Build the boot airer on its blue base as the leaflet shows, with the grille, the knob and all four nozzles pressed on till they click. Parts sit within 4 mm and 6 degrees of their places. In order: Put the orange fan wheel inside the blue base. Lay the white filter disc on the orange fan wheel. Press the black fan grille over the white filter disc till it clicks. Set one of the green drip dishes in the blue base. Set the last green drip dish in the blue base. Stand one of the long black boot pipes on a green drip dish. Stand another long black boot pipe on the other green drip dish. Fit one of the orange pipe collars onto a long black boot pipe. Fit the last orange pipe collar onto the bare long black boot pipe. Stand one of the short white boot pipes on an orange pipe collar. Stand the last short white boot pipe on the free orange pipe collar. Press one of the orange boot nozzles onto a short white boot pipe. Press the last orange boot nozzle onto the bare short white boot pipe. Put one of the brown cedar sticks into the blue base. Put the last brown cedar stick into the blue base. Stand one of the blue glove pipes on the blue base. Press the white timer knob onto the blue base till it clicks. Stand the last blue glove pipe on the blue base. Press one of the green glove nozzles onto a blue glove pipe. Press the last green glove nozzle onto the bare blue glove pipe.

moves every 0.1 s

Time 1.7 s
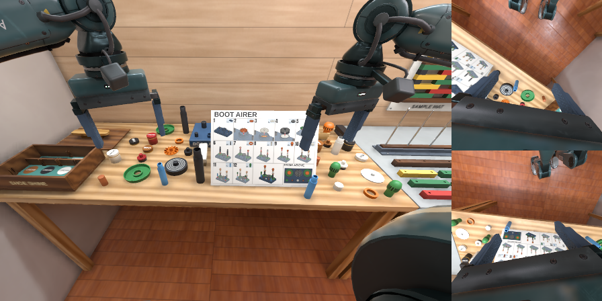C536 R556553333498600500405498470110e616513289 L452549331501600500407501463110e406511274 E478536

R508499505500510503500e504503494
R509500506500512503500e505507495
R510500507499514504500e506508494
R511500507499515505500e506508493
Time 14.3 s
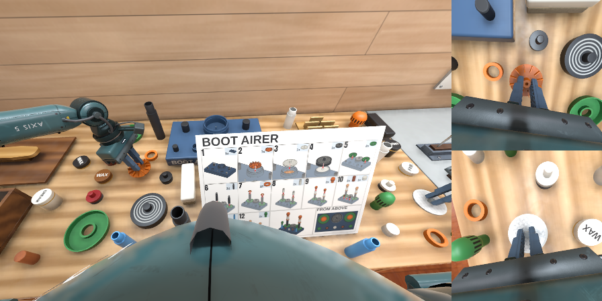C549 R658628310466594497491500600011e630541264 L431616340520598498489500401015e380540281 E497549

L534469525500485500500
L537474528500484500500
L538479529500483500500e528489528
L539483528501482500500
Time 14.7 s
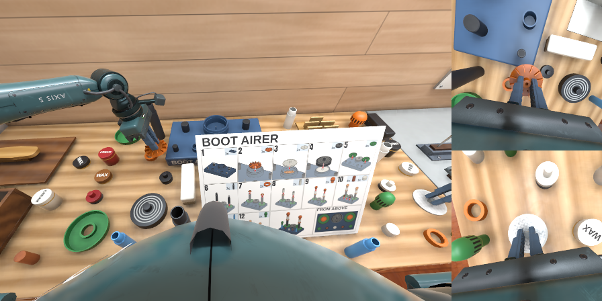C549 R658628310466594497491500600011e630541264 L446604351520598502513499401015e390535292 E497549

L539486528501482500500
L538488529501482500500
L538490529500482500500
L539492529500483500500
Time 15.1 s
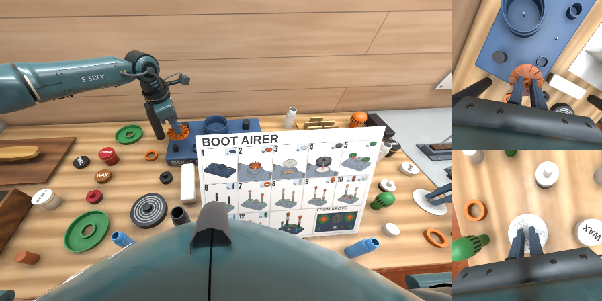C549 R658628310466594497491500600011e630541264 L464599363518598507539499408015e405533303 E497549

L539494528501483500500
L538496528501482500500
L538499529501482500500
L537503528501483500500
